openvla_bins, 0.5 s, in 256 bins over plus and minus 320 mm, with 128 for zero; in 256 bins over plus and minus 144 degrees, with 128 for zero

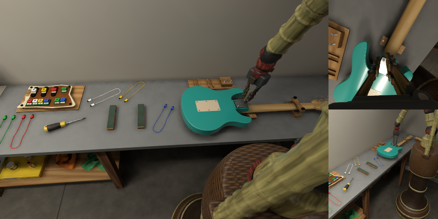R 450 -66 995, -3 63 78, 54 67 -52, 18. Base. Camera 832, 3 -62 -78

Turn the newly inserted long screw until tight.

127 128 130 129 113 110 0 128 128 128
